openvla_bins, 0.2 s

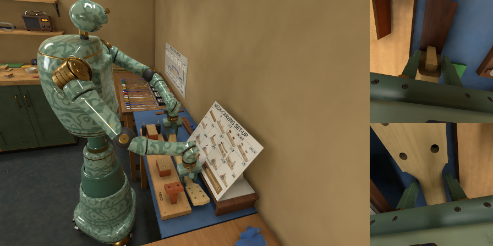R 21 299 1028, 0 85 53, -95 16 -27, 53. L -82 81 1278, -7 85 51, 95 -10 30, 42. Base. Camera 1656, 8 -86 -51

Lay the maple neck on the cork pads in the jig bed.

129 128 128 128 128 128 30 127 128 128 128 128 128 4 128 128 128
